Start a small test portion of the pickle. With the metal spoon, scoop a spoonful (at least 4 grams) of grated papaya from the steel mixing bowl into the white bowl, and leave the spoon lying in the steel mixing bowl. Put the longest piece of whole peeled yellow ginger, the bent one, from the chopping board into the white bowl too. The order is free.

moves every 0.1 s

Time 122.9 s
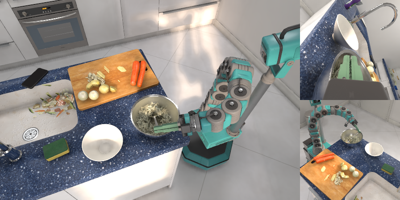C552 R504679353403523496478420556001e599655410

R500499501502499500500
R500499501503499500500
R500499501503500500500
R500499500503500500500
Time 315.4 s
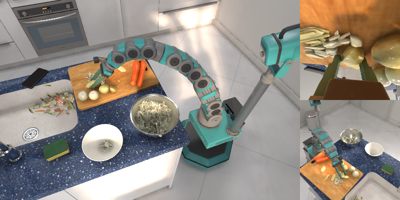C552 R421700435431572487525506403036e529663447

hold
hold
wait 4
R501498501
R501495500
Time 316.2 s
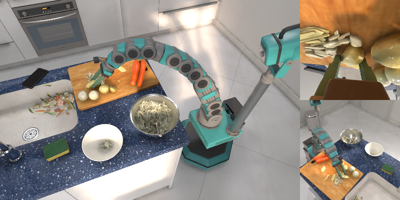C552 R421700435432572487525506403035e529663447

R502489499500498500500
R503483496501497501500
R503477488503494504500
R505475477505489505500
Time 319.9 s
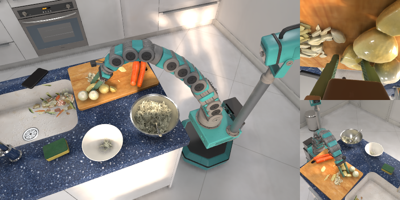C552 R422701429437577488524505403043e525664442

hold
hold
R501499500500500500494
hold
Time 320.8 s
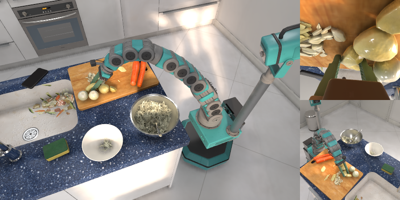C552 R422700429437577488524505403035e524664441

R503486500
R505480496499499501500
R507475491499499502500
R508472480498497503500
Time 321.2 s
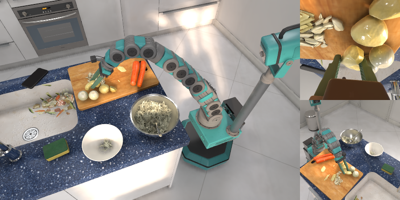C552 R424692427436576487525504403035e524664440

R509472467496495503500
R512476454495493503500
R514480446495491503500
R516484442497488503500
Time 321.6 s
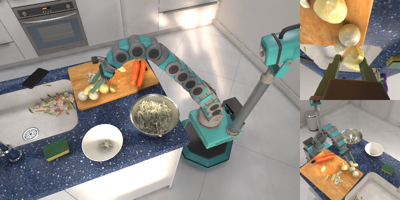C552 R429682408435572476534500406035e526662433

R518489442498487502500
R520493442499486501500
R522497442500484501500
R522502442501483502500
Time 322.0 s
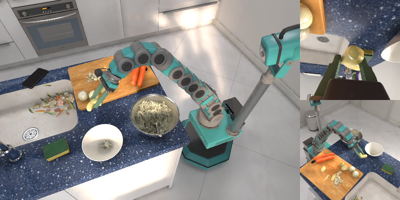C552 R437679382440570462553500415035e528662424

R523505442502483502500
R523509444502483501500
R520516448503483500500
R515521457503486499500
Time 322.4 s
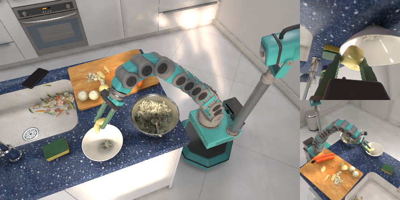C552 R446684358450571451573505432035e530663415

R510524465502490499500
R504525477501494499500
R500525487
R497519493
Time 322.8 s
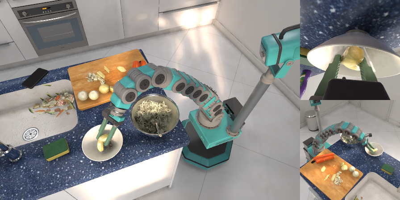C552 R448695346456573448580505440035e529666410

R498514497
R499507500
R500504501
R501502502500499500500
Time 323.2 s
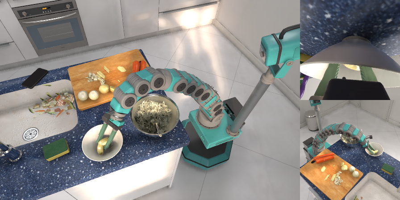C552 R448700345456573448579505440035e530666410

hold
R500500501500500500500
hold
hold
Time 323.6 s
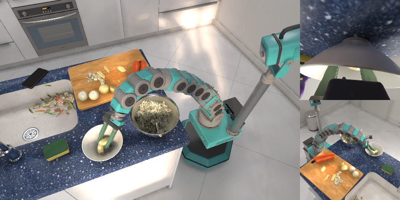C552 R448700345456573448580505440035e530666410

hold
hold
R500499500500500500513
hold
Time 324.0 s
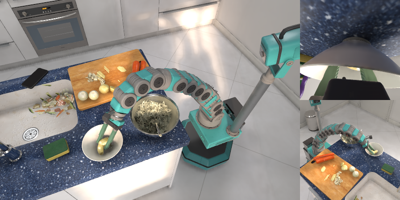C552 R448700345456573447580505440035e530666410

hold
hold
R501499502
hold
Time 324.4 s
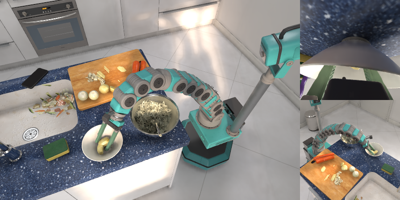C552 R448700344456573447580505440048e530666410

hold
hold
hold
hold
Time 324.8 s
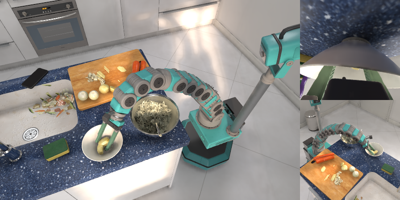C552 R448700345456573447580505440048e530666410

R500499503
hold
hold
hold
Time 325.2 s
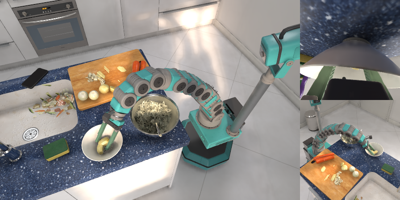C552 R448700345456573447580505440048e530666411

R500499501
hold
R500497502
R501494503
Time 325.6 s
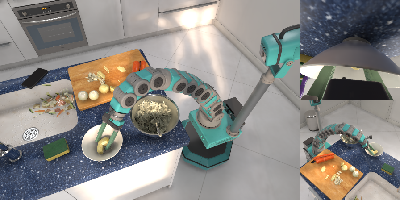C552 R448700345456573448580505440048e530666411

R503488504500500500503
R506482505
R507474507499500501517
R508467510497500503500
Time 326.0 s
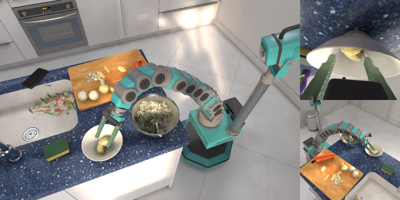C552 R449692347456573447580505440060e530665411

R510464512495500504520
R511461513492500506500
R510463513491500507500
R510464513492500508500
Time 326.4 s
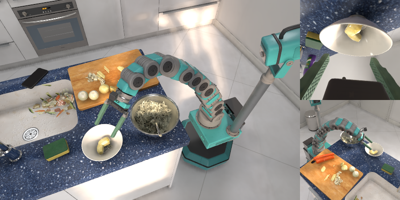C552 R454677352450563440579506439080e538658420

R509473510493500506500
R506480507495500504500
R503489505497500502500
R501497502
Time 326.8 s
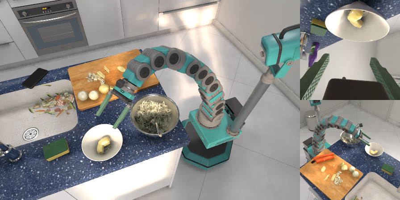C552 R456668355446554436579506439080e544654425

hold
hold
hold
hold
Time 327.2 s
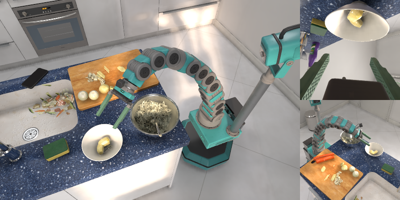C552 R456668355446554436579506439080e544654425

hold
hold
hold
hold
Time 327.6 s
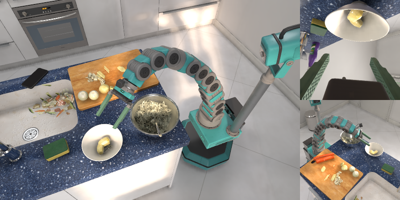C552 R456668355446554436579506439080e544654425

hold
hold
hold
hold
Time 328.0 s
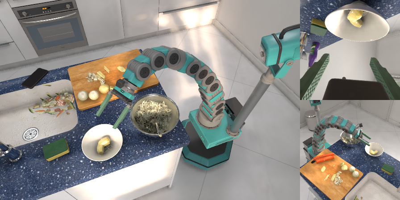C552 R456668355446554436579506439080e544654425

hold
hold
hold
hold
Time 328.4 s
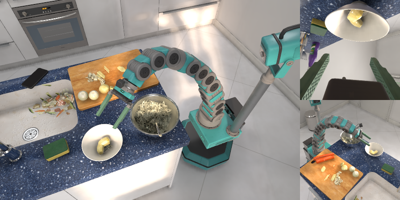C552 R456668355446554436579506439080e544654425

hold
hold
hold
hold
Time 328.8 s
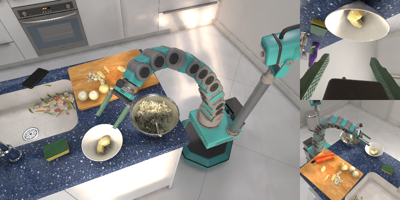C552 R456668355446554436579506439080e544654425

hold
hold
hold
hold
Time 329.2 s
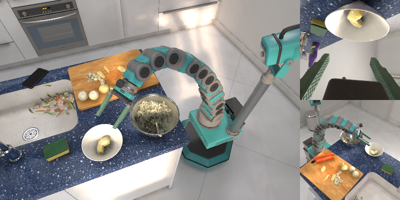C552 R456668355446554436579506439080e544654425

done
